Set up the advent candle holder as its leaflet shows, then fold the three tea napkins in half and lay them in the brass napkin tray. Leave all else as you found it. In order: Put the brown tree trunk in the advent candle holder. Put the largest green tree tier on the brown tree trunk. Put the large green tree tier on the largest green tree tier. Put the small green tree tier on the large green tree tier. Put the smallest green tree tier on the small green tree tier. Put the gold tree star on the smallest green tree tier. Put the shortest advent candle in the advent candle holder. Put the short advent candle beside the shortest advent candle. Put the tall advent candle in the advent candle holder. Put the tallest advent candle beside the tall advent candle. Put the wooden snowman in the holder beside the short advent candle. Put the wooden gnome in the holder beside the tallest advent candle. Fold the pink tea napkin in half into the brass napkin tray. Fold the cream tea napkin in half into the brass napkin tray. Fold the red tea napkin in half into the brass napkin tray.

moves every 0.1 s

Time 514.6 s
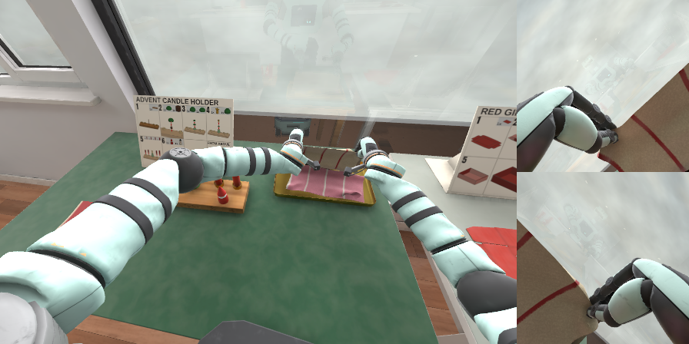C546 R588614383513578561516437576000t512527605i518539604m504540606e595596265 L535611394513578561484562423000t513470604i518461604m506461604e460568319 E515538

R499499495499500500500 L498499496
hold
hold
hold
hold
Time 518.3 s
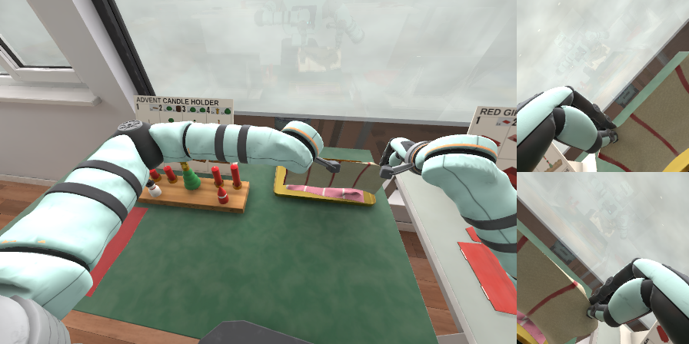C546 R582588343506595531520468593000t512527605i518538604m504540606e613590255 L529588354507595531480531407000t513470604i518461604m506461604e445555324 E515538

R510502568520500496500 L510502567521500496500e508511499
R505504539510500498500 L504505539510500498500
R496501483495500501500 L495500484494500501500
R495495470494500501500 L494495470493500501500
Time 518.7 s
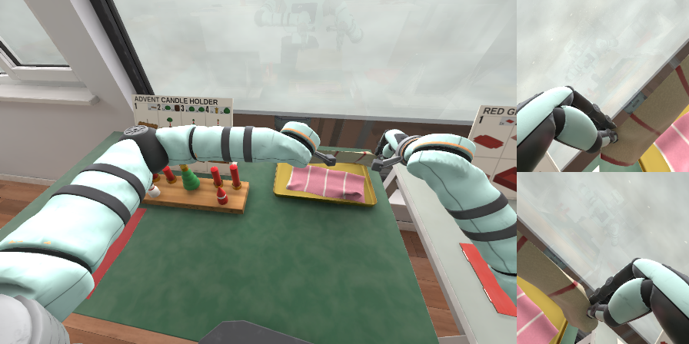C546 R583590351508592539519460590000t512527605i518538604m504540606e609591254 L530590362508592538481539410000t513470604i518461604m506461604e446557320 E515538

R497494484
R499498496499500500500
hold
hold
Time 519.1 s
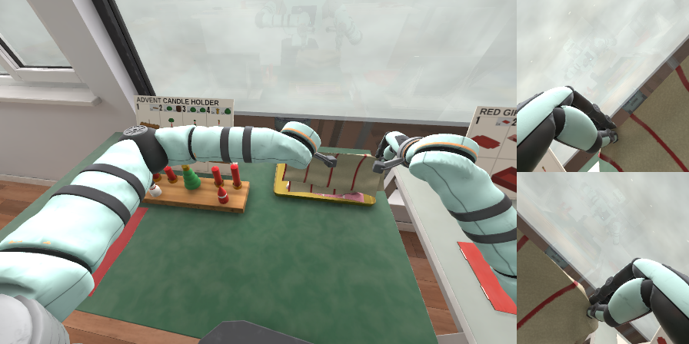C546 R583590350508593537519462591000t512527605i518538604m504540606e610591256 L529590361508593536481537409000t513470604i518461604m506461604e446557323 E515538

R500498500
hold
hold
hold
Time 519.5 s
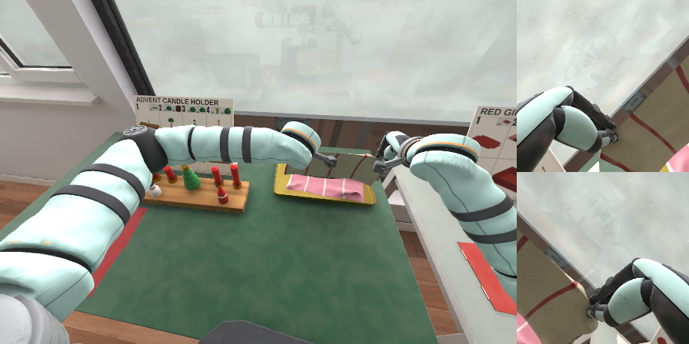C546 R583589349508593537519462591000t512527605i518538604m504540606e610591256 L529589361508593537481537409000t513470604i518461604m506461604e446557323 E515538

hold
hold
hold
hold
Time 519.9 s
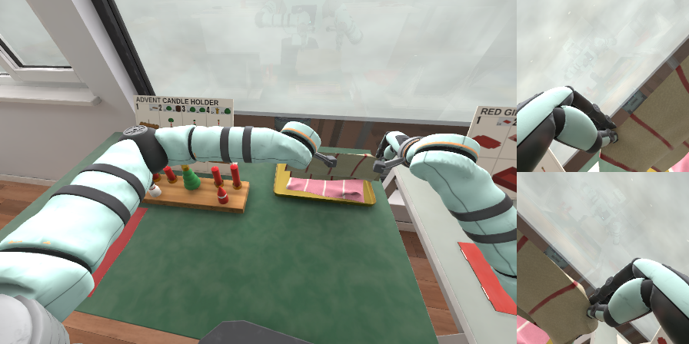C546 R583589350508593537519462591000t512527605i518538604m504540606e610591256 L529590361508593536481537409000t513470604i518461604m506461604e446557322 E515538

hold
hold
hold
hold
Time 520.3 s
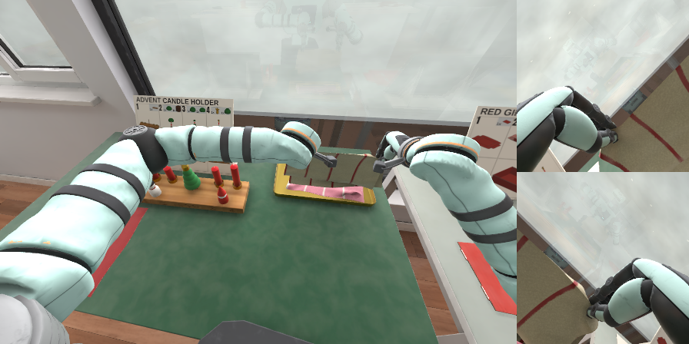C546 R583589350508593537519462591000t512527605i518538604m504540606e610591256 L529590361508593536481537409000t513470604i518461604m506461604e446557322 E515538

hold
hold
hold
hold
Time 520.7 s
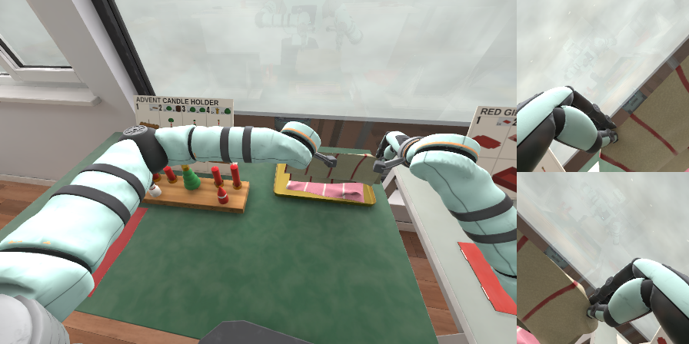C546 R583589350508593537519462591000t512527605i518538604m504540606e610591256 L529590361508593536481537409000t513470604i518461604m506461604e446557322 E515538

hold
hold
hold
hold
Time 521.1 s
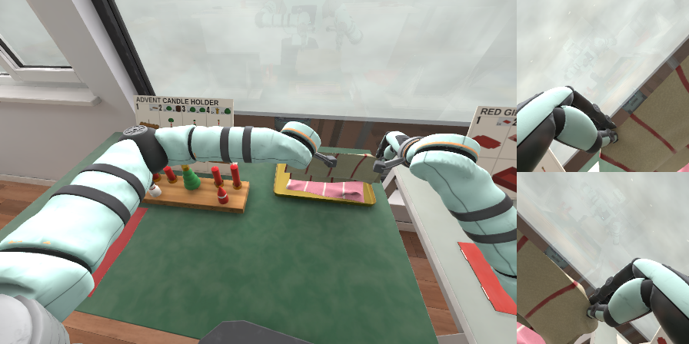C546 R583589350508593537519462591000t512527605i518538604m504540606e610591256 L529590361508593536481537409000t513470604i518461604m506461604e446557322 E515538

hold
hold
hold
hold
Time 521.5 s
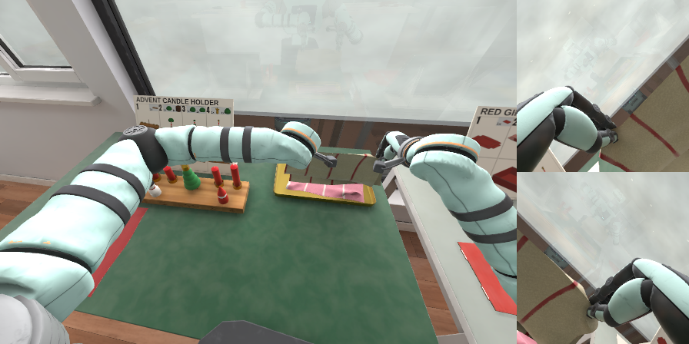C546 R583589350508593537519462591000t512527605i518538604m504540606e610591256 L529590361508593536481537409000t513470604i518461604m506461604e446557322 E515538

hold
hold
hold
hold
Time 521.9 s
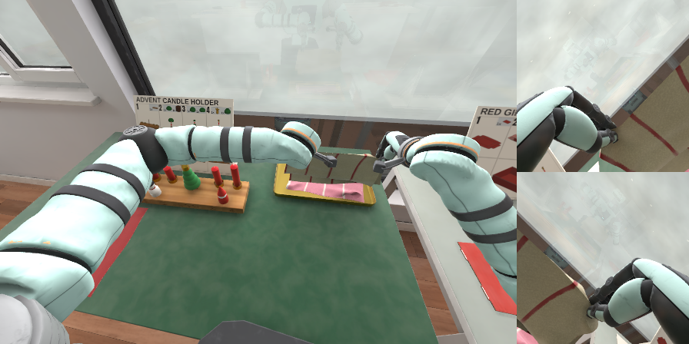C546 R583589350508593537519462591000t512527605i518538604m504540606e610591256 L529590361508593536481537409000t513470604i518461604m506461604e446557322 E515538

hold
hold
hold
hold
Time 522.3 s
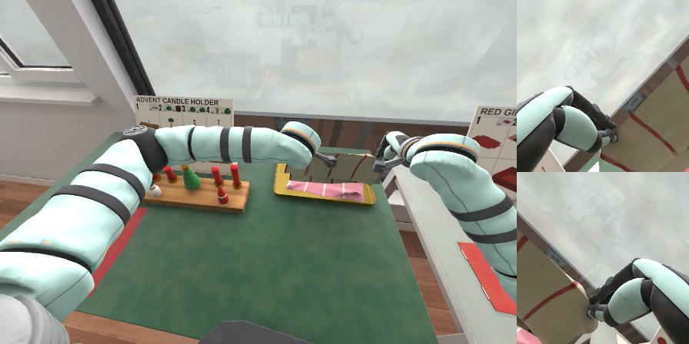C546 R583589350508593537519462591000t512527605i518538604m504540606e610591256 L529590361508593536481537409000t513470604i518461604m506461604e446557322 E515538

hold
hold
hold
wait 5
B495500500
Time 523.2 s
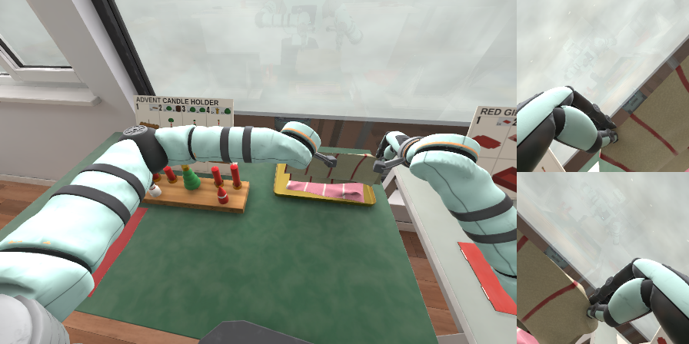C546 R583589350508593537519462591000t512527605i518538604m504540606e610591256 L529590361508593536481537409000t513470604i518461604m506461604e446557322 E515538

B486500501
B476499502
B467498502
B458498502
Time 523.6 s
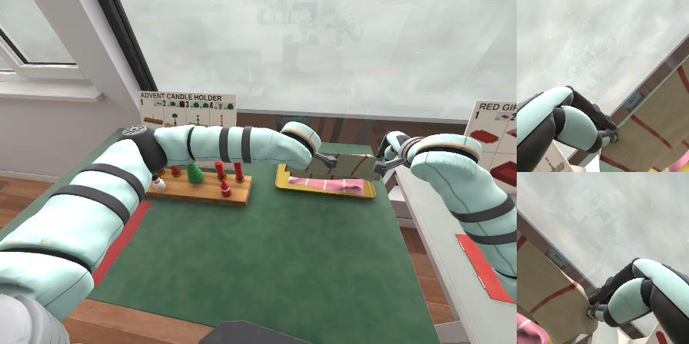C546 R582589348508593537519463591000t512527605i518538604m504540606e610591254 L529590360508593536481537409000t513470604i518461604m506461604e446557321 E515538

B450498503
B443498504
B439498504
B436498504
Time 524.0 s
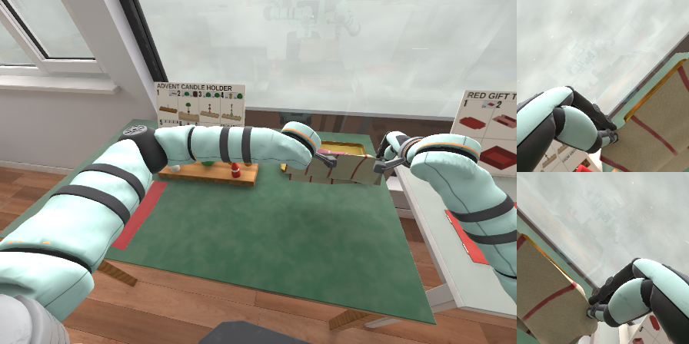C546 R582589349508593537519462591000t512527605i518538604m504540606e610591255 L529589360508593536481537409000t513470604i518461604m506461604e446557322 E515538

B434497504
B435497504
B437498504
B441498504
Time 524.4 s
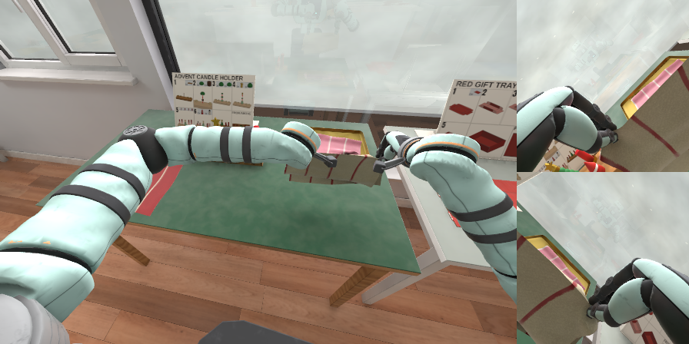C546 R583589350508593537519462591000t512527605i518538604m504540606e610591256 L529589361508593537481537409000t513470604i518461604m506461604e446557323 E515538

B446498504
B453498503
B461498502
B471499502
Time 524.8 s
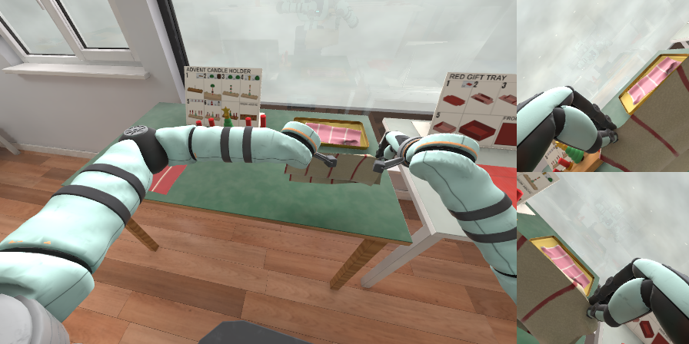C546 R583589350508593537519462591000t512527605i518538604m504540606e610591257 L530589361508593537481538409000t513470604i518461604m506461604e447557324 E515538

B480499501
L499500502 B490500501
hold
hold
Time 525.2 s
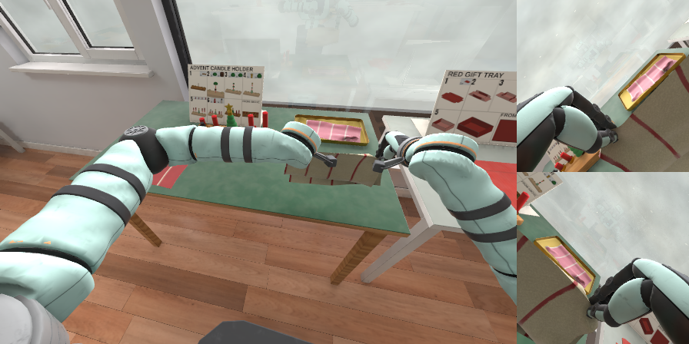C546 R583590350508593537519462591000t512527605i518538604m504540606e610591257 L530590362508593536481537409000t513470604i518461604m506461604e446557323 E515538

hold
hold
hold
hold
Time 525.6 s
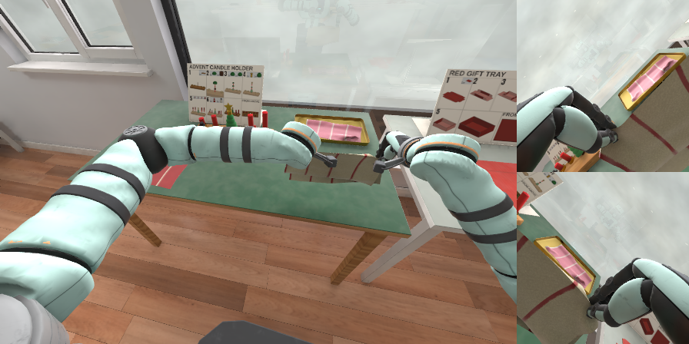C546 R583589349508593537519462591000t512527605i518538604m504540606e610591256 L529589361508593537481537409000t513470604i518461604m506461604e446557322 E515538

hold
hold
hold
hold
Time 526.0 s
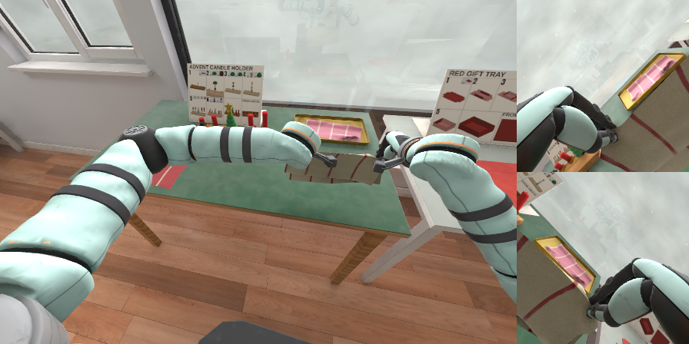C546 R583589350508593537519462591000t512527605i518538604m504540606e610591255 L529590361508593536481537409000t513470604i518461604m506461604e446557322 E515538

hold
hold
hold
hold
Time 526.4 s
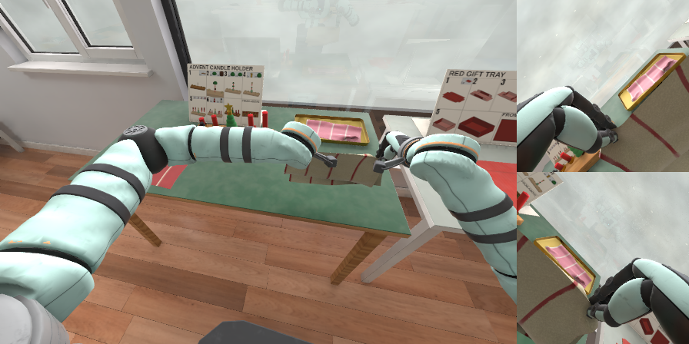C546 R583589350508593537519462591000t512527605i518538604m504540606e610591256 L529589361508593536481537409000t513470604i518461604m506461604e446557322 E515538

hold
hold
hold
hold
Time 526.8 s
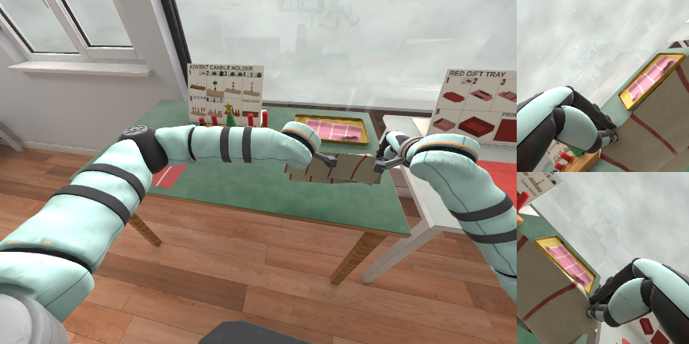C546 R583589350508593537519462591000t512527605i518538604m504540606e610591256 L529590361508593536481537409000t513470604i518461604m506461604e446557322 E515538

hold
hold
hold
hold
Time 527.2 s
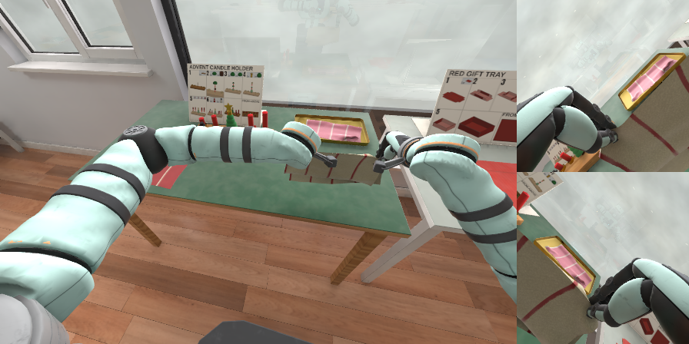C546 R583589350508593537519462591000t512527605i518538604m504540606e610591256 L529590361508593536481537409000t513470604i518461604m506461604e446557322 E515538

hold
R498499496 L497499496
R496500493499500500500 L495500493499500500500
R494500491498501500500 L493501491498501501500
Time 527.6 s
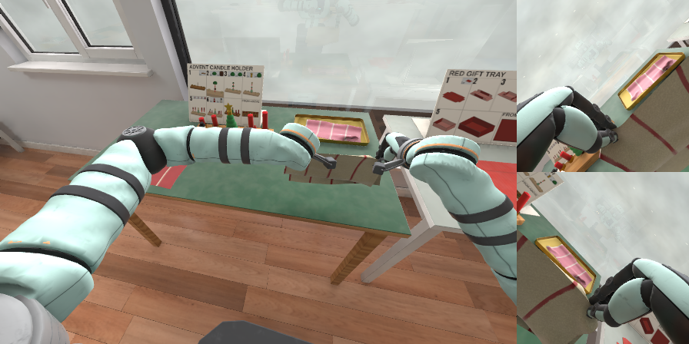C546 R582590348508593536519463591000t512527605i518538604m504540606e610592255 L529590359508593536481537409000t513470604i518461604m506461604e445557322 E515538

R492501488498501500500 L491502489498501501500
R490502485497500501500 L489502486497501501500
R489502483497501501500 L488503483497501501500
R488503482497501500500 L488503482497501501500
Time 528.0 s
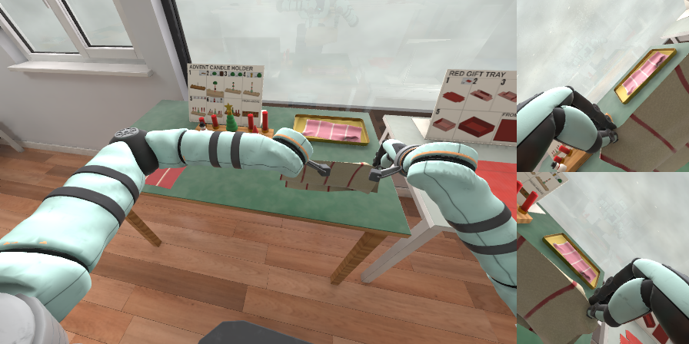C546 R579591343507594533520466592000t512527605i518538604m504540606e609594254 L525591354507594533479533408000t513470604i518461604m506461604e441558322 E515538

R488503481497501501500 L487503482496501501500
R489503481496501501500 L487504482496501501500
R489503482496501500500 L487504482496501501500
R489503482496501500500 L487505482496501501500
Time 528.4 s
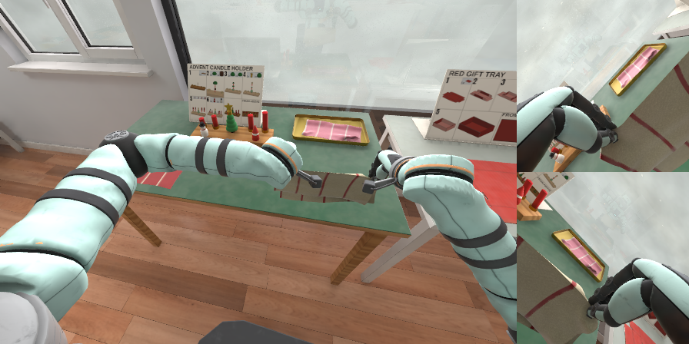C546 R573593334507596528523471593000t512527605i518538604m504540606e607597253 L519594346507596527477528407000t513470604i518461604m506461604e436559322 E515538

R488504482496501501500 L487507484496501501500e490500498
R489507483497500501500 L488511486496500501500e491501498
R490510485497500501500 L490514488497500501500
R491514488496501500500 L491517490497500502500
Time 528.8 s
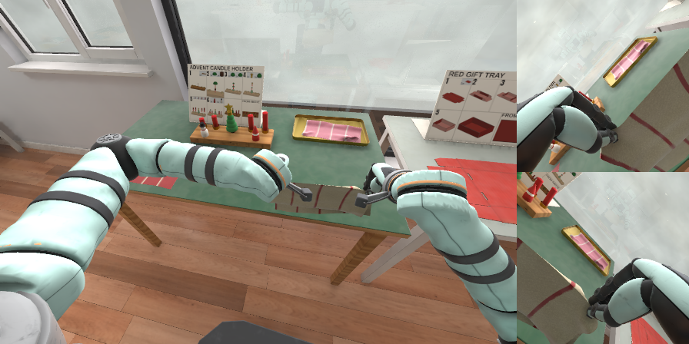C546 R568597327505597524524476594000t512527605i518538604m504540606e605601251 L515599340506597522476523406000t513469604i518460604m506461604e432560321 E515538

R492516491496500500500 L492518492497500502500
R493518492496500501500 L493518494497500501500
R494518492497500501500 L494520495496500501500
R495519493497500500500 L496520496497501501500
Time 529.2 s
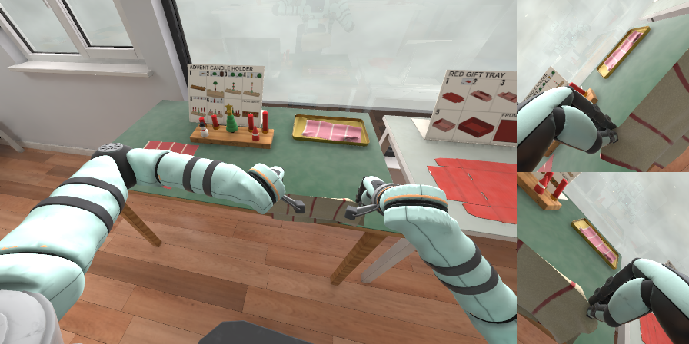C546 R565605324505598519524481595000t512527605i518538604m504540606e602605248 L512607337504598518476518405000t513469604i518460604m506461604e430565320 E515538

R496519495497500501500 L498520498497501501500
R498520497497500501500 L499521499
R499521498497500501500e503502494 L500521500498501500500
R500520499498501501500 L500521502497501501500
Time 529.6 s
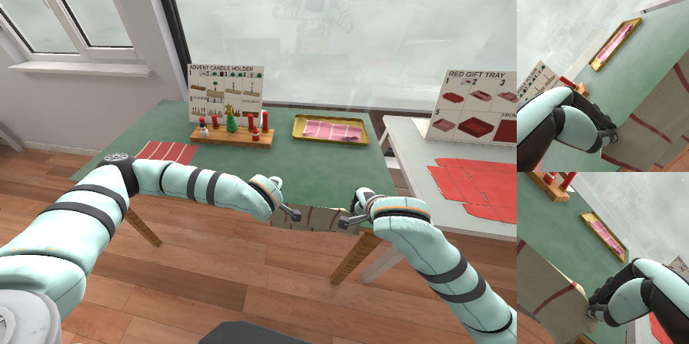C546 R564615323503599514525486596000t512527605i518538604m504540606e602607245 L511618336503599513475514404000t513469604i518460604m506461604e429570318 E515538

R500520499498501500500 L500520503497501501500
R500519501497501500500 L501519505497501500500e501504499
R501519502497501501500 L501518508497502500500e502504499
R501519505497501501500 L502517511498502501500e502506499
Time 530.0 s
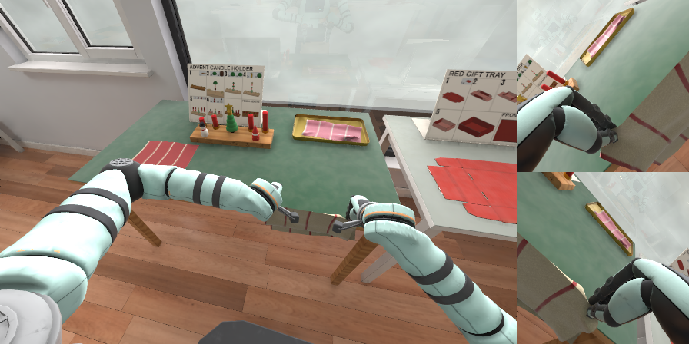C546 R564623323503599510526489596000t512527605i518538604m504540606e602608243 L512626338503600509473509404000t513469604i518460605m506461604e430573317 E515538

R502518507497502501500 L502516512498502501500
R502516510497502501500 L502513515497502500500
R502515512498502501500 L503511517497502500500
R503512515498502501500 L503508519498502501500
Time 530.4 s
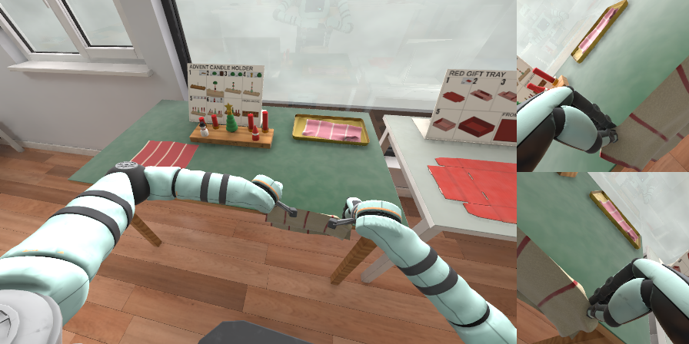C546 R565633328502600505530495595000t512527605i518538604m504540606e600609244 L513634345501600503470504405000t513469604i518460605m506461604e432575317 E515538

R503509517497502501500 L503506520498502501500
R503507519497502501500 L504505520498502500500
R504505520498502501500 L504504520499502500500
R504503520 L504502521
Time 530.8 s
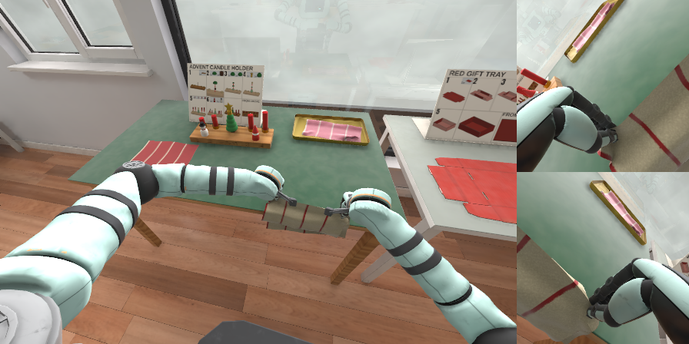C546 R566637335500600501532499595000t512527605i518538604m504540606e597607251 L515637353500600500467500405000t513469604i518460605m506461604e435575318 E515538

R503502519500501500500 L504501521500501500500
R503501517e497491514 L503501518e511497502
R503500514501501500500 L502500515
R502499510 L502499511
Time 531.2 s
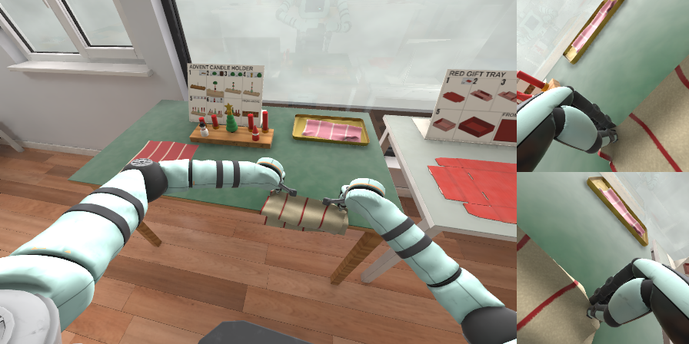C546 R568639344500600500534500594000t512527605i518538604m504540606e596604256 L517639362500600500466500406000t513469604i518460605m506461604e440574318 E515538

R501498507 L501498507501501500500
R501498503500500500500 L500498503
hold
hold
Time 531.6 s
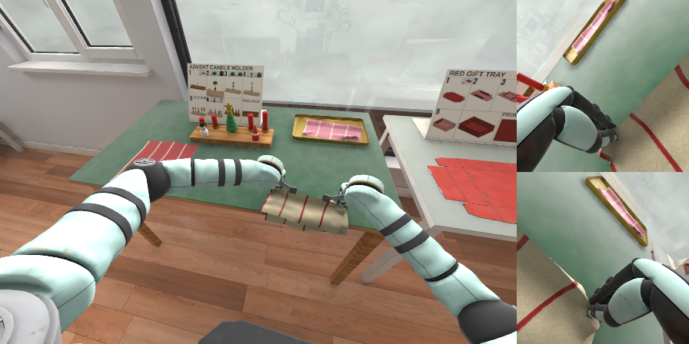C546 R568639346500600500534500594000t512527605i518538604m504540606e595603258 L517639365500600500465500406000t513469604i518460605m506461604e441574318 E515538

hold
hold
hold
hold
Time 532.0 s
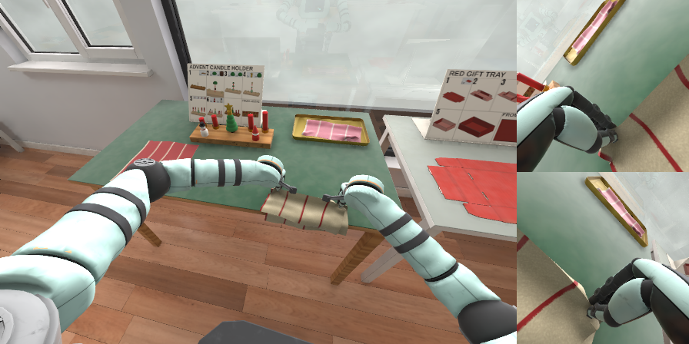C546 R568639346500600500534500594000t512527605i518538604m504540606e595603258 L517639365500600500465500406000t513469604i518460605m506461604e441574318 E515538

hold
hold
hold
R500498503 L500498503
R501498506 L501498507
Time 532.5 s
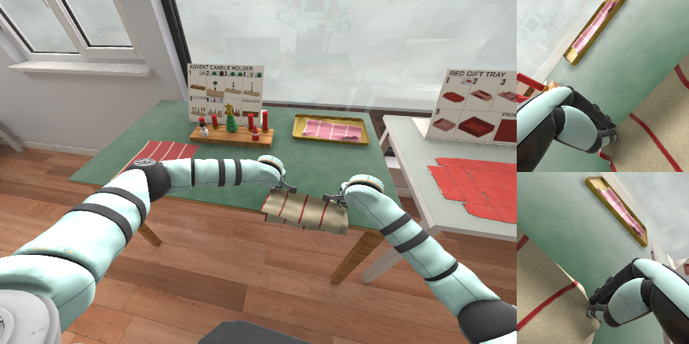C546 R568639346500600500534500594000t512527605i518538604m504540606e595603258 L517639365500600500465500406000t513469604i518460605m506461604e441574319 E515538

R502498507 L501498508
R502499507 L501498506
L501498504
R500498501 Lt503474488i498516492
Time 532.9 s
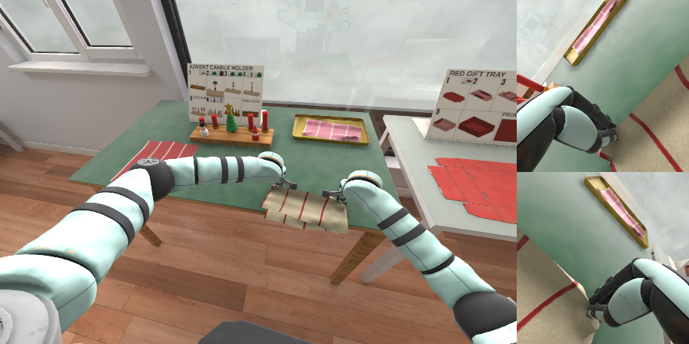C546 R569639349500600500534500594000t512527605i518538604m504540606e594602260 L518639368500600500465500406000t513469604i518460605m506461604e443574319 E515538

Rt503523491i498490494m500495496 Lt502480492i498510495m498503498
Rt502511497i499503500m499505499 Lt501493498i499498499m498494500
Rt501501500i500512501m499511500 L499499499t500502500i500487501m499489501
Rt501499500i500512501m499511500 Lt499505501m499489501
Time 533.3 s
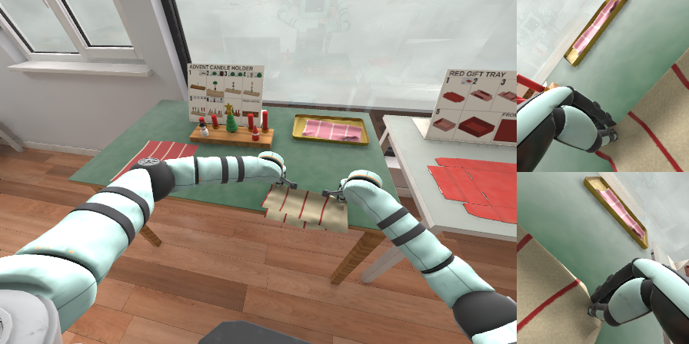C546 R569639350500600500534500594000t512529604i518542605m504543605e594602261 L518639369500600500465500406000t513468604i520458605m504457604e443574319 E515538

Rt501496501i500511500m499509500 Lt500507501i498490500m499491501
Rt500497500i500505500m500504500 Lt500504501i499496500m499496501
Ri500501500m500501500 Lt500501500i499500500m500499500
Rt500497500i500501500m500501500 Lt500502500i500499500m500498500
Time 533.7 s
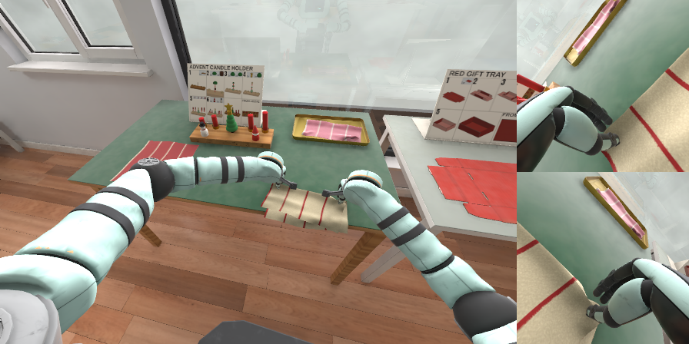C546 R569639350500600500534500594013t513527604i518552605m503553605e594602260 L518639369500600500465500406013t513473605i517447605m504447605e443574319 E515538

Ri500502500m500502500 Lt500503500i500498500
R500497499t500497500 L500497499t500502500
R500496499t500496500i500504500m500504500 L500496499t500505500i500496500m500496500
R500496499t500497500i500502500m500502500 L499496499t500502500i500498500m500498500
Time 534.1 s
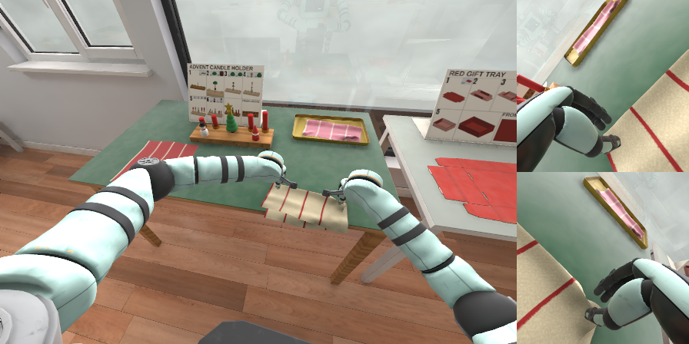C546 R569639350500600500534500594018t513524604i518555605m503555605e594602260 L518639369500600500465500406018t513476605i517445605m504445605e443574319 E515538

R499494499t500494500i500506500m500506500 L499494499t500506500i500494500m500494500
R499492499t500498500i500502500m500502500 L500492499t500502500i500498500m500498500
R500489499t500493500i500507500m500507500 L500489499t500507500i500494500m500493500
R500487498t500498500i500502500m500502500 L500487498t500502500i500499500m500499500
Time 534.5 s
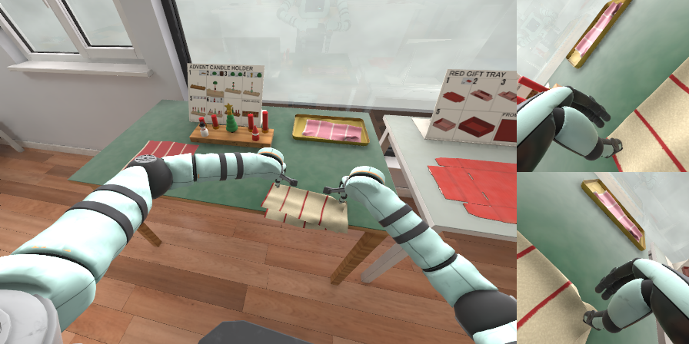C546 R569636350500600500534500594027t512519604i518559605m503560605e594601261 L518636369500600500465500406027t512480605i517441605m504440605e442572319 E515538

R500488497502500499500t500494500i500505500m500505500 L499488496501499499500t500506500i500495500m500495500
R500489495504499499500t500498500i500502500m500501500 L497489493503499498500t500502500i500499500m500499500
R500487491506498498500t500494500i500506500m500505500 L496487489506498498500t500506500i500494500m500494500
R499486488508497497500t500498500i500502500m500502500 L495486485507497498500t500501500i500498500m500499500
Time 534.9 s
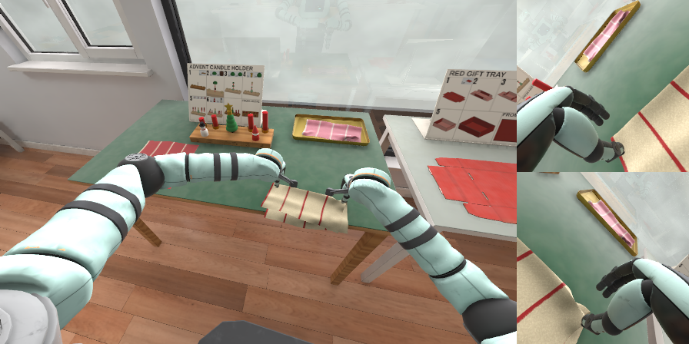C546 R569631348502600506533494594036t512515605i518564605m503564605e596602258 L517631366502600506467506406036t512485605i517437605m503436605e438571319 E515538

R499490485510497497500t500496500i500503500m500504500 L494490482509498498500t500504500i500496500m500496500
R499495484511498497500i500502500 L494495480512498497500e487507496
R498498483512498496500 L494498479513498496500e488511494
R497500482513498496500 L493500478512498497500e490516492
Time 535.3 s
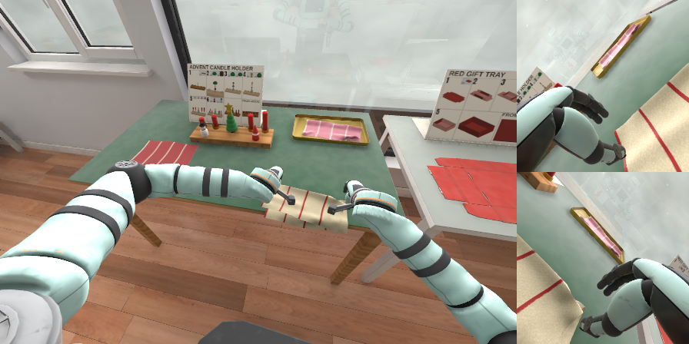C546 R569628341507596525528474592043t512511605i518567605m503567605e601605249 L514628358507597525472526408043t512488605i517433605m503433605e432574317 E515538

R498501481513498497500 L493502477512497497500e492519491
R498502480512498497500 L494502476513497497500e493520491
R498502480512498496500 L494502476513498497500e494521489
R498502481513497496500 L494503477513498496500e495522488
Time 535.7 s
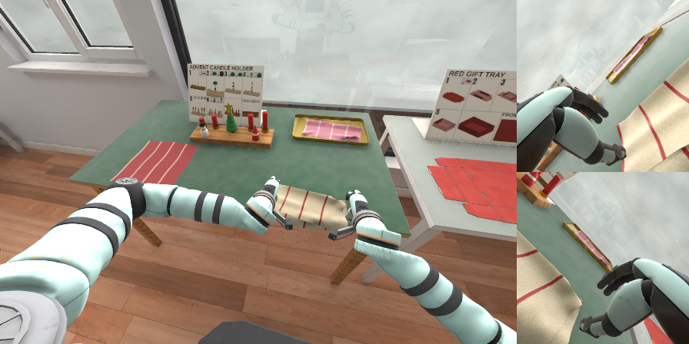C546 R568629333511589544523455586044t512511605i518568605m503568605e604609238 L511629348511589543477545413044t512489605i517433605m503432605e428583313 E515538

R497503482513497497500 L494504478513498496500
R498505482513498497500e504505477 L494505478513498497500
R498507483513499497500e501505478 L495507480514498497500
R498509484513499497500e497507479 L496510482514499497500
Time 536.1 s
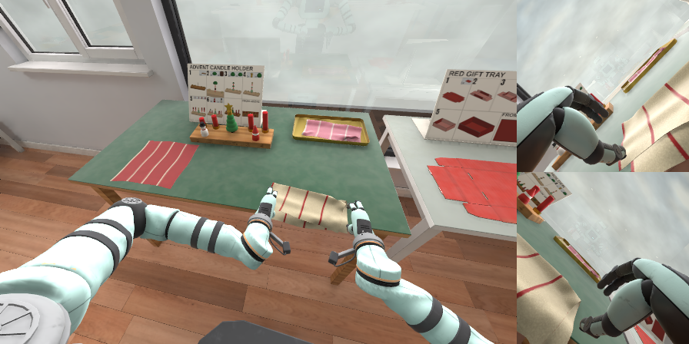C546 R567631327514580559518440578044t512511605i518568605m503568605e606611227 L509631341514580559482560422044t512489605i517433605m503432605e426593307 E515538

R497511485513499497500e495507479 L496512483513499498500
R497512486514500497500e493508481 L496513484513499498500
R497512486514500497500 L496513485514499497500
R497514487513499497500 L497513486514499497500
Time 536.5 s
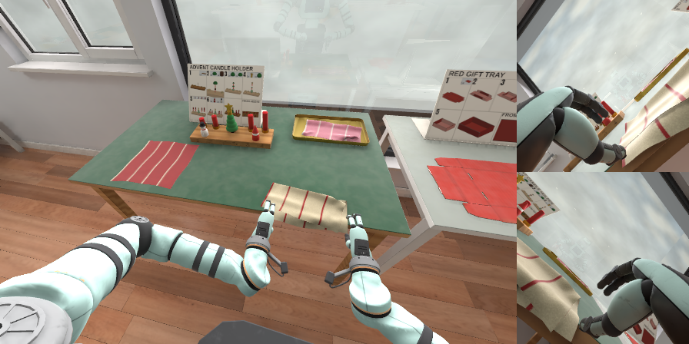C546 R566637321517563576514423562044t512511605i518568605m503568605e603615218 L508637334516563576487577438044t512489605i517433605m503432605e427602301 E515538

R498516489513500497500 L498515488513500497500
R498517491513500497500 L498517490513500497500
R499517495511500497500 L498517493511500498500e510513489
R499516498509500498500 L499516496509500498500e511510492
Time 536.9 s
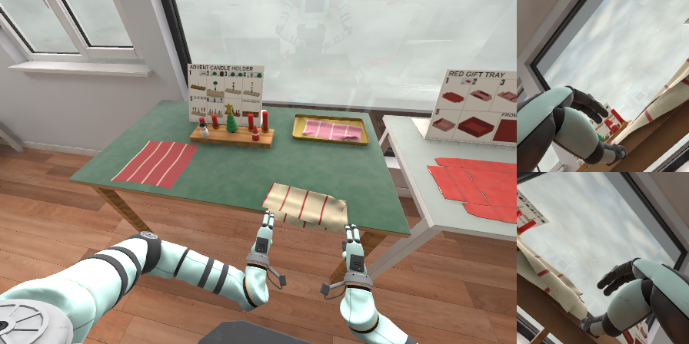C546 R565643318519550585511413548044t512511605i518568605m503568605e599618215 L507643331518549585489587452044t512489605i517433605m503432605e431609294 E515538

R500512499507500498500 L500513499507500498500
R500508499505500499500 L499509499504500499500
R499503499 L499503499502500500500
R499500499501500500500
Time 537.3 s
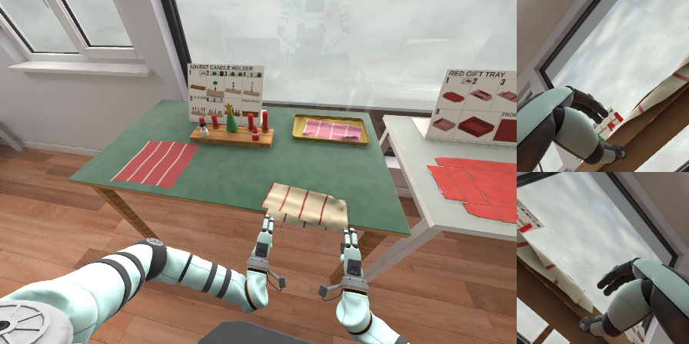C546 R565647318519542589509409541044t512511605i518568605m503568605e596620216 L507647331519542589491591459044t512489605i517433605m503432605e433612292 E515538

L500499499
hold
R500498499
hold
R501499503 L500498503
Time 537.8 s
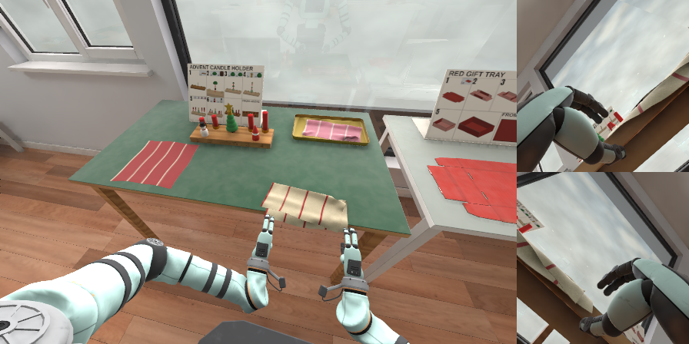C546 R565647318519542589509409541044t512511605i518568605m503568605e596620216 L507648331519542589491591459044t512489605i517433605m503432605e433612291 E515538

R503499510 L501498508
R505499515 L501499513
R506499518 L502499517
R505499518 L503498517
